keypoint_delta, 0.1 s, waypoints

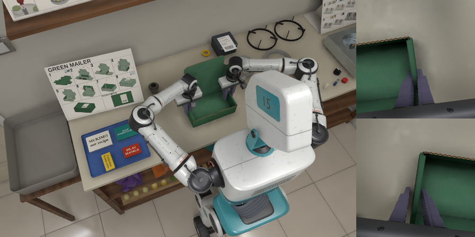R 240 1245 824, -1 100 0, -93 -1 -37, 26. L 24 1242 730, 0 100 0, -92 0 -39, 9. Base. Camera 1280, -2 87 48, 100 2 0

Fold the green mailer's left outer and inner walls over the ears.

R500480500500500500500500500 L500500500505500503497500499 B500500500
